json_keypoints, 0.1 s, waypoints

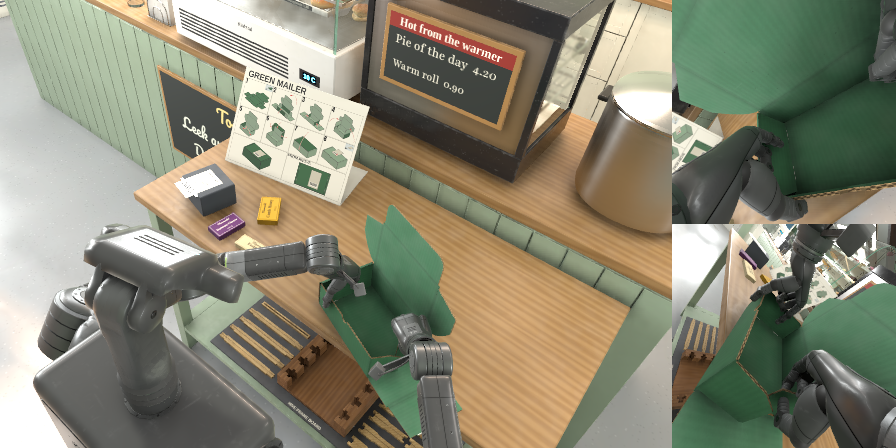R 534 -93 844, 30 5 -95, 56 80 22, 0, tips 16 34 107, 20 48 108, 7 46 62, -10 43 56, -22 42 50. L 542 106 855, -13 15 -98, -99 8 14, 54, tips 19 -4 125, 19 -101 126, 6 -45 67, -9 -37 57, -21 -40 55. Base. Camera -140 -371 1896, 58 42 -70, 62 -78 5
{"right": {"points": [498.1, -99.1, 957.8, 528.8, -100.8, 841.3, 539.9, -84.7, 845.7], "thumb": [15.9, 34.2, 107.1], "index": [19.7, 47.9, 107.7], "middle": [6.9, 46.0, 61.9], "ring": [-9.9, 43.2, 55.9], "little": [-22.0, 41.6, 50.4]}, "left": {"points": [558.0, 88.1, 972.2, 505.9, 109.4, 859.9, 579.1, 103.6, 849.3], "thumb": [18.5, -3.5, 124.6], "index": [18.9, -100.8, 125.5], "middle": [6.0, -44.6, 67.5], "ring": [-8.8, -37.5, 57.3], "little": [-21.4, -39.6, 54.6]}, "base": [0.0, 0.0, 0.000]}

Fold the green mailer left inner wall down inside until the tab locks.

{"right": {"points": [497.9, -99.4, 955.8, 528.7, -101.0, 839.4, 539.9, -84.7, 843.9], "thumb": [19.5, 48.0, 96.4], "index": [24.1, 31.1, 92.8], "middle": [6.9, 45.2, 62.7], "ring": [-10.0, 43.4, 55.9], "little": [-21.7, 41.6, 50.5]}, "left": {"points": [558.9, 89.9, 972.0, 512.5, 109.9, 859.3, 569.9, 106.0, 850.0], "thumb": [22.4, -9.5, 125.4], "index": [17.9, -101.4, 125.2], "middle": [6.1, -45.1, 67.0], "ring": [-8.8, -38.0, 58.7], "little": [-21.1, -39.6, 54.7]}, "base": [0.6, 0.0, 0.000]}
